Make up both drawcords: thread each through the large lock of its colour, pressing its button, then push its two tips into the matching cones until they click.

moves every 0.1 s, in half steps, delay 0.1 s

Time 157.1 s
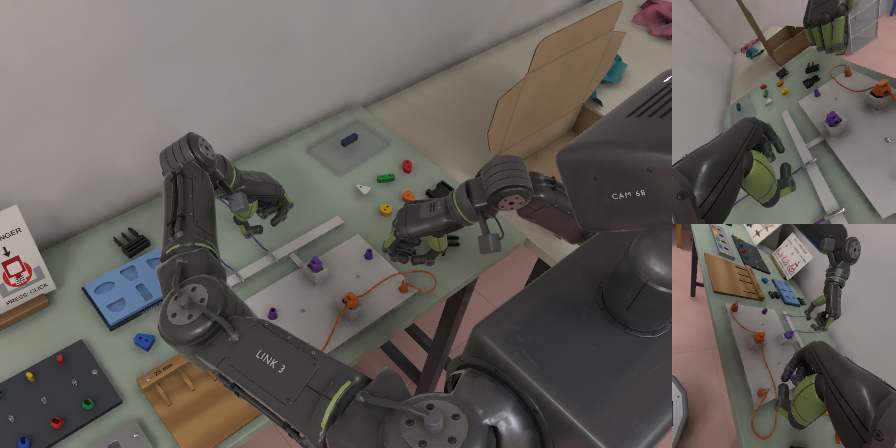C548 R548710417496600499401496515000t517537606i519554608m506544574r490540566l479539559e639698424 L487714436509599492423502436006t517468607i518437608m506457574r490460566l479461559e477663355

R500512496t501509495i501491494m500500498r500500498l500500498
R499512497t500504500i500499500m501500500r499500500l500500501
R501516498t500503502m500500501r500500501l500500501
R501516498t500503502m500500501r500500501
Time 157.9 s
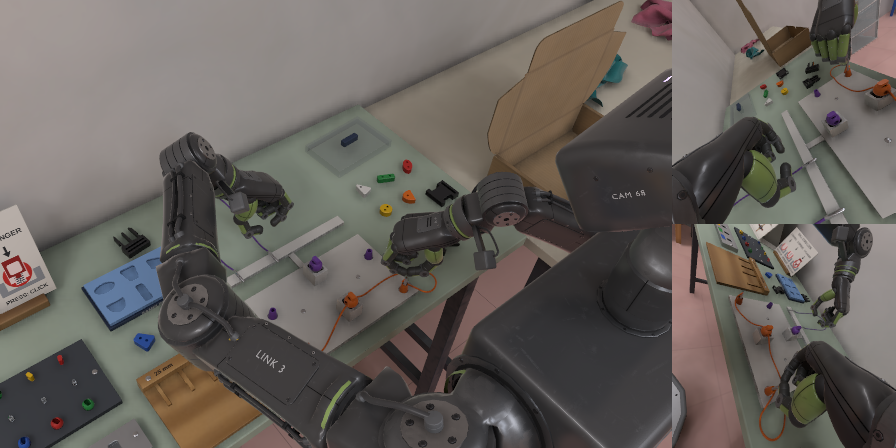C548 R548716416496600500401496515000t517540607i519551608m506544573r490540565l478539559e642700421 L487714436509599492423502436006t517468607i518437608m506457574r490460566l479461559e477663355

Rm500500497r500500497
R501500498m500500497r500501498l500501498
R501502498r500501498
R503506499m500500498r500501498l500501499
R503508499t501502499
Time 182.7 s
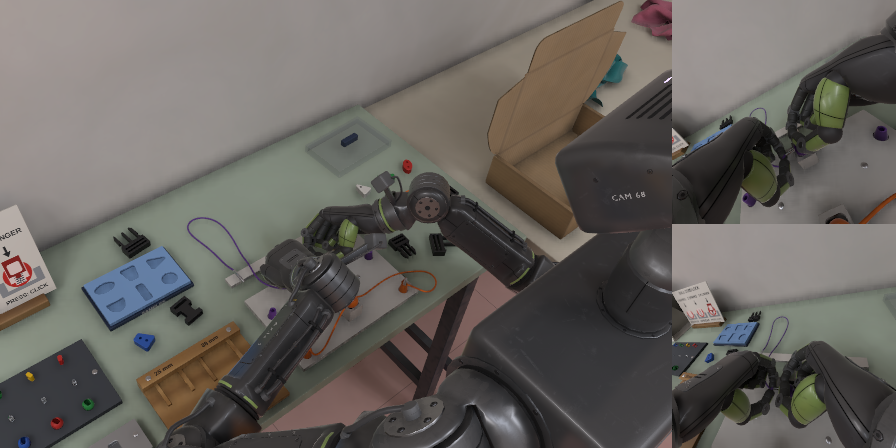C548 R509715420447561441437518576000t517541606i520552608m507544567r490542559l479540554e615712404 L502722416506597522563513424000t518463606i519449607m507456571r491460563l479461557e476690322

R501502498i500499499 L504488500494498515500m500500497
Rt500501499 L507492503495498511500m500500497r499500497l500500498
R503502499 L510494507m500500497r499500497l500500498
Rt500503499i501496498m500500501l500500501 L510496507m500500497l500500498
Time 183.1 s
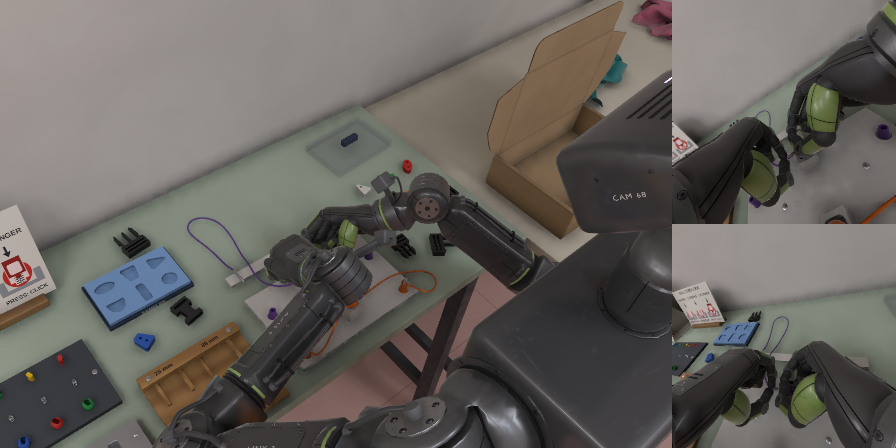C548 R509716420446561441437518576000t518541605i520552608m507544568r490541560l479540554e615712404 L503721416498598519563516424000t518462606i519449607m507456567r490460560l479460554e477690325

Rt500506497i501494496m500500499r500500499l500500499 L508498506m500500497r500499498l500499498
Ri501493496m500500497r500501498l500501498 L507498505t500496498i501504498r500499498
Rr500501497 L507498503t500497499i500503499m500499499r500498499l500499500
Rt500506498m500500497l500501498 L506498502m499499501
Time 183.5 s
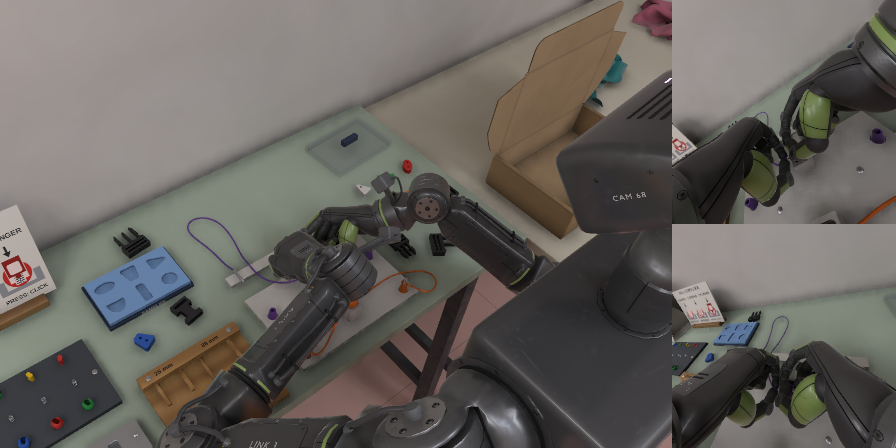C548 R509716420447561441437518576000t518541605i523550607m507544565r490542558l478541553e615712404 L505720418498598519563516424000t518463606i519449608m507456564r490459557l479459552e478690328

Rm500501498r500501498 L506498502i501503498r500499501l500500501
Rt501507497 L506498502t500496498
Rm500501499 L504498502m500500501
Rt500505497i497495497m500501499r499501499l500501499
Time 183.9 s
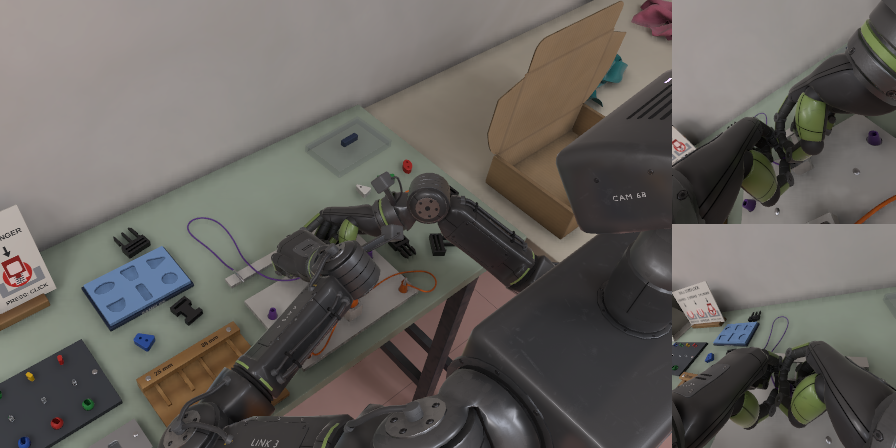C548 R509716420447561441437518576000t518541605i523550607m507545563r490543556l478541551e615712404 L505720418498598519563516424000t518463606i520449608m506455565r490458558l478459553e478690329

Rt500501500i497499500m500500499
Rt499501500m500499502r500499501l501500501
Ri500498499m500499504r500498503l501498503
Rt500505498i501495497 Lr500500501l500500501
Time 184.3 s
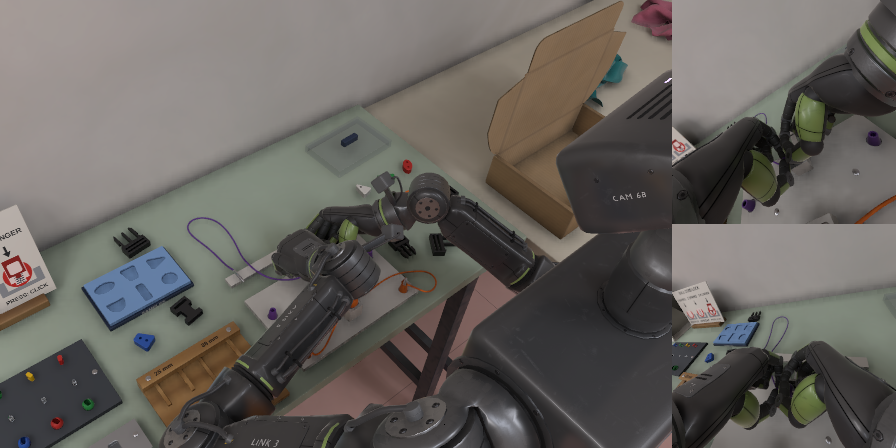C548 R509716420446561441437518576000t518541605i520552608m507544565r490542557l478541552e615712404 L505720418498598519563516424000t518463606i520449608m506455565r490458558l478459553e479690329

Rt501507497i501493496m500500501r500500501l501500500 Lt500498499i500501499m500501502r500501502
R501500498m500500498r500501498l500501499 Lt500501500i499496500m500501505r500500503l500500502
Ri500493496l500501498 Lt500504500i499492500m500501507r500500504l501502504
Rm500501498r500501498 Li499492500m500501504r500500504
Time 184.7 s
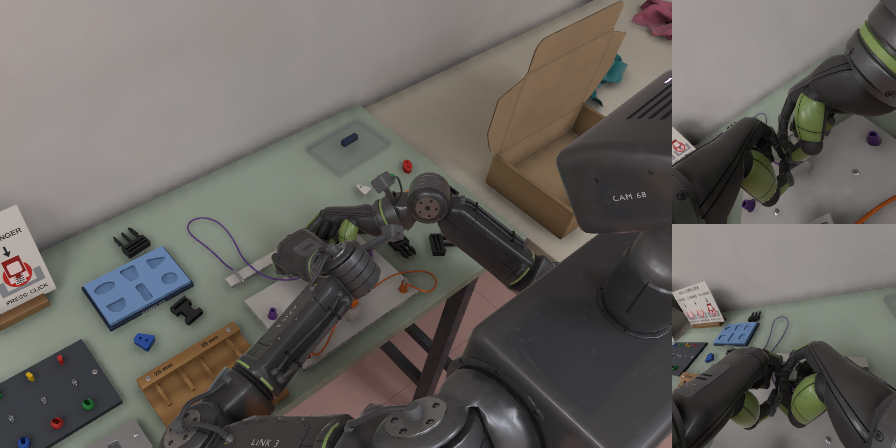C548 R509716420447561441437518576000t518541606i521551608m507544564r490543557l478541552e615712404 L505720419498598519563516424000t518464606i519444608m506457570r490458561l478460555e479690329

Rm500501498 L503498499t500504500m500500503l501501503
Lt500504501m500500502r500500502l500500502
R501496498 Lm500499502
R501492498t500506497i499494496r500500499l500501499 Lr500501501l500500501
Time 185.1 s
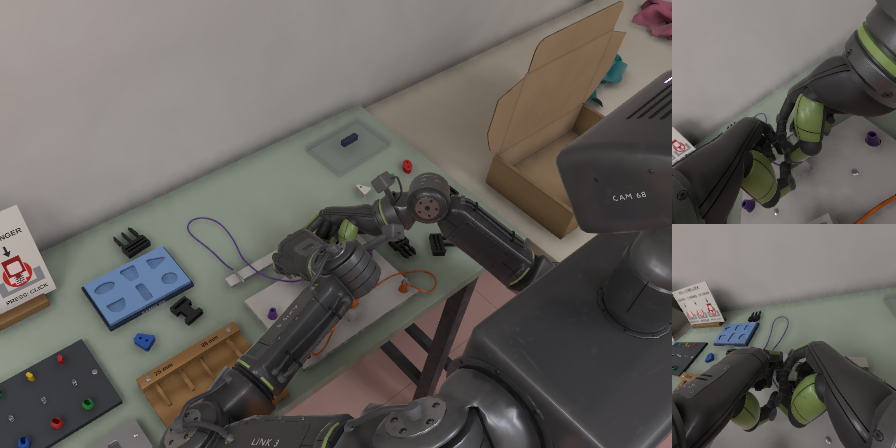C548 R509716420447561441437518576000t518541606i522551608m507545563r490543556l478542551e615712405 L506720419498598519563516424004t518467606i518439608m506457574r490459565l479461559e479690329

R501488498t500501500i498499499 L497498497r500501501
R503486499t500501499m500499502r500499501l501499501 L496496494
R504490500502500501500m500499503r500499503l501498503 L494488493
R506496502504500502500t500501499m500499504r500499503 L494482493t500499500r500500501
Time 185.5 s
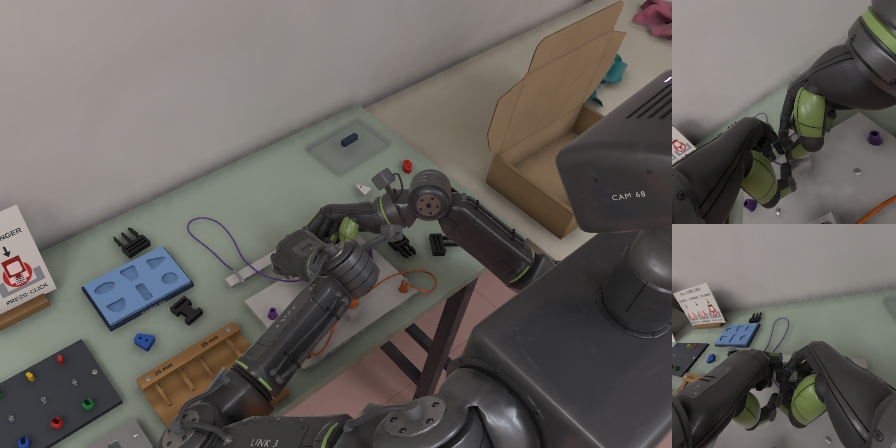C548 R509714420447561442437518576000t517541606i520552608m507544564r490542557l478541552e615712405 L505719418498598519563515424006t518469606i518439608m506456574r490459565l479461559e478690328

R507500503505500504500r500499503l500500502 L495482496502500494500
R509502504507500505500m500500502 L497488497506500485500
R509502504507500505500l501500501 L497490497508500477500t500499500e486496472
R509502504507500505500 L495490496508500471500e486494468
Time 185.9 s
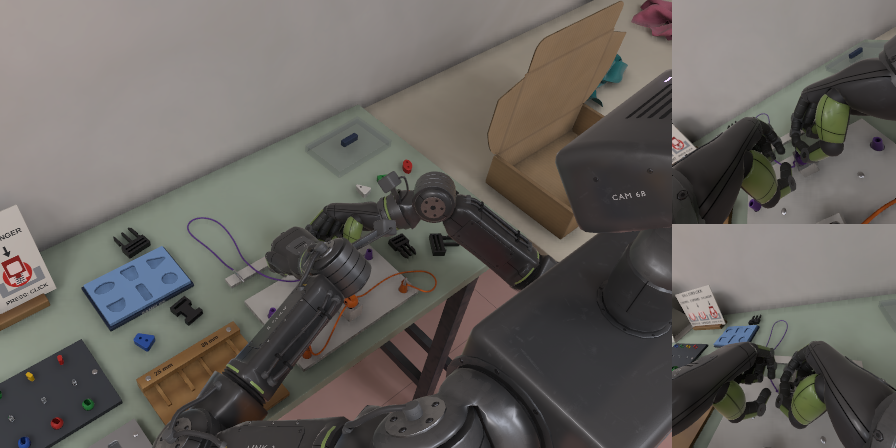C548 R510714421445562444437513577000t517540606i519552608m507544567r490541560l478541554e617713405 L504717417506598521564513425005t518468606i518439608m506456574r490459566l479461559e477690326

R511502505507500505500 L494488498512500468500e487498464
R511502505507500503500 L497490497512500468500
R510502507507500503500 L497490497511500470500
R510502507507500505500 L497488497511500470500
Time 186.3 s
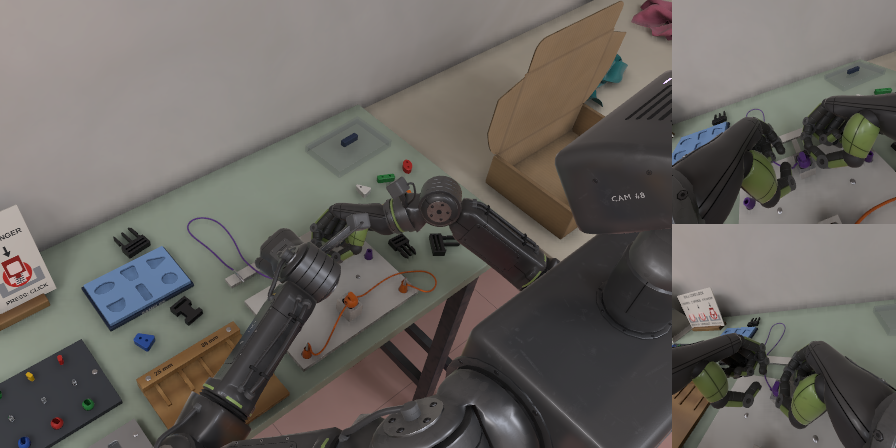C548 R513715423443563448437506577000t517540606i519552608m507544567r490541560l479540554e621713404 L504714417531590530567502426004t518467606i518439608m506456574r490459566l479461559e474689316

R509502504507500505500 L497490497510500467500
R509502504507500505500i501499498 L497490497510500467500
R509502504507500505500 L497492497511500470500
R511502505507500503500i500499499 L497492497511500470500
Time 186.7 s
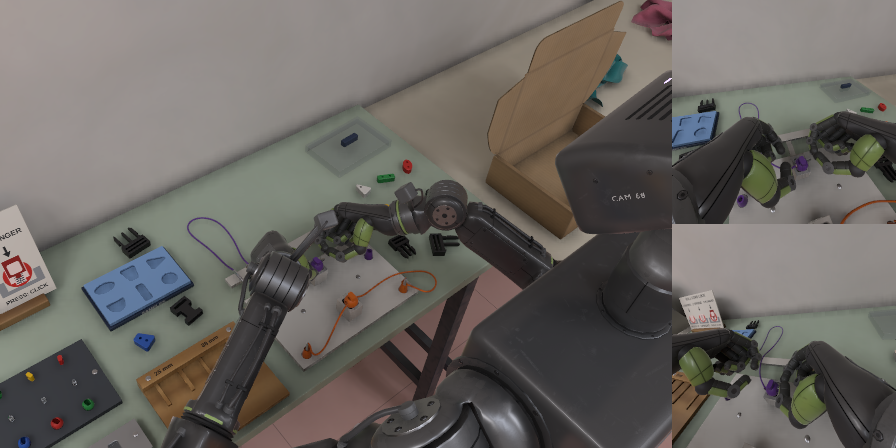C548 R514716425441564451436500577000t517541605i520552607m507544567r490541560l479540554e624713403 L504712417551577537566492425004t518467606i518439608m506456574r490459566l479461559e473690309

R511502505507500503500 L497492497510500472500
R509502504505500504500 L499492497509500474500
R507502503503500503500 L498494499507500479500
R506500502504500502500 L501496498504500486500
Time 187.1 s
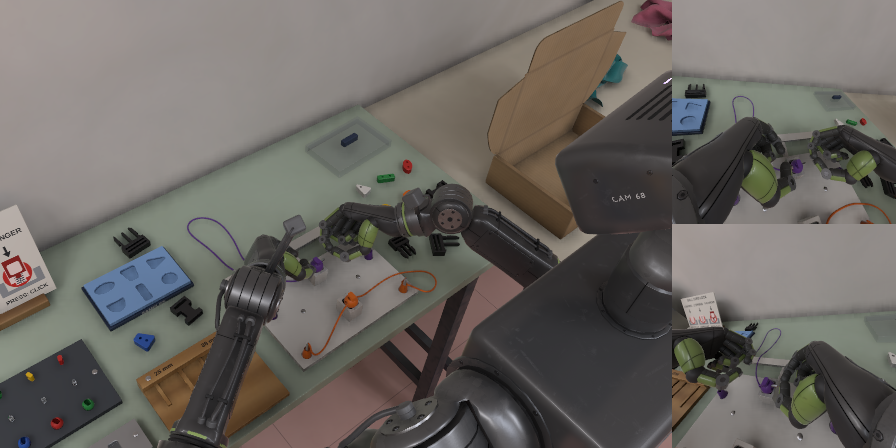C548 R516717426439564453436496577000t517541605i520552608m507544567r490541560l479540554e627713402 L504710417565563542564484425004t518467606i518439608m506456574r490459566l479461559e473690304

L501496498503500493500
hold
hold
Rm500500501 L507498503t500497500i500503500
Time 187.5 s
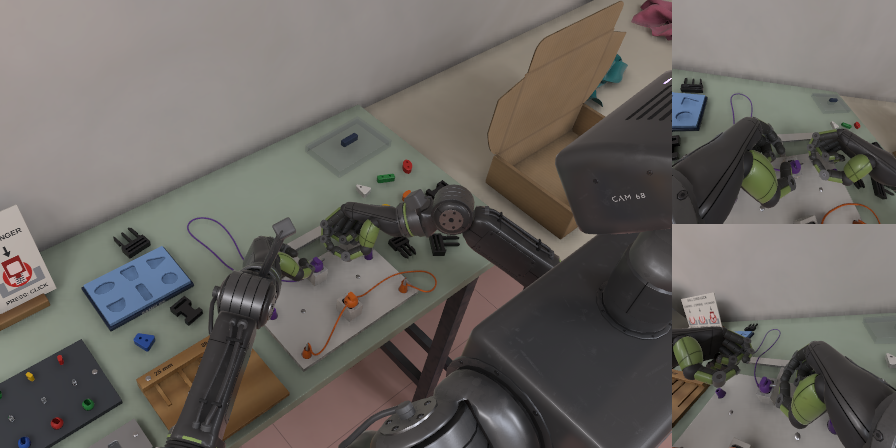C548 R516717426439564454436495577000t517541605i520552608m507544567r490541560l479540554e628713402 L503710417567560543563483425004t518467606i518439608m506456574r490459566l479461559e473690303

Rt500499500i500500499m500500502r500500501l500500501 L514500508t500496500i500505500
R499500497500496500500t500494501i499506500m500499504r500500502l501499502 L519500512t500496500
R495502496500492500500t500490502i499511501m500500505l500499504 L520500513i501505500
R491504496500488500500i499510501m500499504r500500502l500499504 L520500513500498500500i501505500e505506518
